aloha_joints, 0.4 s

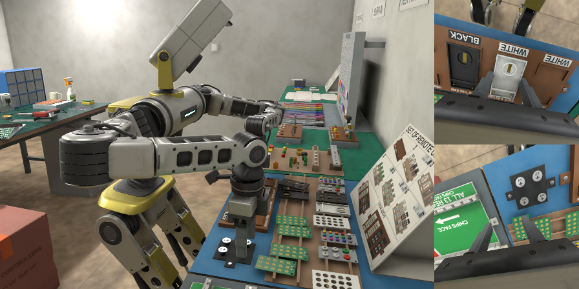R joints 112 71 -114 119 -85 84 -133, 369 -304 883, 0 0 -100, 1 100 0, 62. L joints 74 34 -85 129 77 -95 98, 301 82 829, 1 -1 -100, -7 100 -1, 55. Torso joints 330. Base. Camera 518 -908 1300, -32 90 -30, 94 33 -1
[1.293, 0.594, -1.477, 2.253, 1.341, -1.653, 1.708, 0.50, 1.958, 1.243, -1.985, 2.085, -1.485, 1.475, -2.322, 0.57, 0.330, 0.000, 0.000, 0.000]

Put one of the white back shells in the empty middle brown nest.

[1.295, 0.581, -1.479, 2.233, 1.357, -1.663, 1.702, 0.57, 1.958, 1.243, -1.985, 2.085, -1.485, 1.475, -2.322, 0.57, 0.330, 0.000, 0.000, -0.001]
